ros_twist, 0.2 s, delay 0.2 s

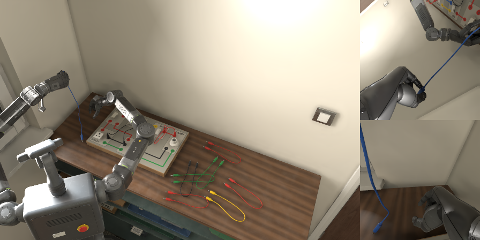R 660 -188 932, -17 49 -86, 94 35 1, 18, tips 15 24 125, 15 70 126, 6 44 75, -10 40 66, -21 39 60. L 653 -99 1258, 96 -25 -9, 25 97 0, 1, tips 16 -35 124, 16 -56 126, 6 -45 62, -10 -43 56, -22 -42 50. Base. Camera -786 -246 2364, 64 -22 -74, -30 -95 2

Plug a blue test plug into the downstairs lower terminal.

right_twist: {linear: {x: 0.006, y: 0.019, z: -0.103}, angular: {x: 0.06, y: 0.01, z: -0.05}}
right_gripper: {position: 0.018}
right_thumb: {thumb_x: 0.000, thumb_y: 0.000, thumb_z: 0.000}
right_index: {index_x: 0.000, index_y: 0.000, index_z: 0.000}
right_middle: {middle_x: 0.000, middle_y: 0.000, middle_z: 0.000}
right_ring: {ring_x: 0.000, ring_y: 0.000, ring_z: 0.000}
right_little: {little_x: 0.000, little_y: 0.000, little_z: 0.000}
left_twist: {linear: {x: 0.004, y: -0.004, z: -0.058}, angular: {x: 0.00, y: 0.00, z: 0.00}}
left_gripper: {position: 0.000}
left_thumb: {thumb_x: 0.000, thumb_y: 0.000, thumb_z: 0.000}
left_index: {index_x: 0.000, index_y: 0.000, index_z: 0.000}
left_middle: {middle_x: 0.000, middle_y: 0.000, middle_z: 0.000}
left_ring: {ring_x: 0.000, ring_y: 0.000, ring_z: 0.000}
left_little: {little_x: 0.000, little_y: 0.000, little_z: 0.000}
cmd_vel: {linear: {x: 0.000, y: 0.000}, angular: {z: 0.00}}
